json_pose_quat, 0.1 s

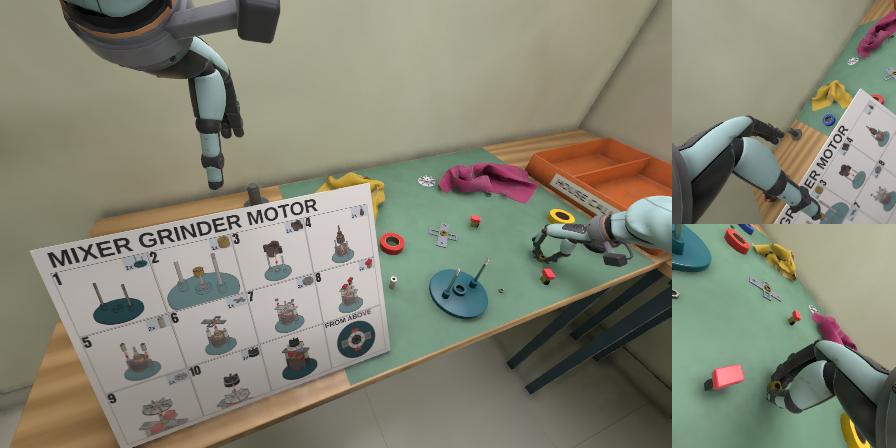R 548 -541 16, 0 0 -100, 89 45 0, 9, tips 13 27 104, 20 48 105, 6 48 105. L 439 73 368, 0 0 -100, -100 0 0, 81, tips 13 10 103, 18 -89 104, 3 -90 105. Base. Camera 174 -11 509, 72 -8 -68, -10 -100 2
{"right": {"position": [0.548, -0.541, 0.016], "rotation": [0.000, 0.526, 0.851, -0.001], "gripper": 0.009, "thumb": [0.013, 0.027, 0.104], "index": [0.020, 0.048, 0.105], "middle": [0.006, 0.048, 0.105]}, "left": {"position": [0.439, 0.073, 0.368], "rotation": [0.000, 0.707, -0.707, -0.001], "gripper": 0.081, "thumb": [0.013, 0.010, 0.103], "index": [0.018, -0.089, 0.104], "middle": [0.003, -0.090, 0.105]}, "base": [0.000, 0.000, 0.000]}

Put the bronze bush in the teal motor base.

{"right": {"position": [0.549, -0.541, 0.031], "gripper": 0.000, "thumb": [0.013, 0.035, 0.102], "index": [0.019, 0.044, 0.104], "middle": [0.005, 0.045, 0.104]}}
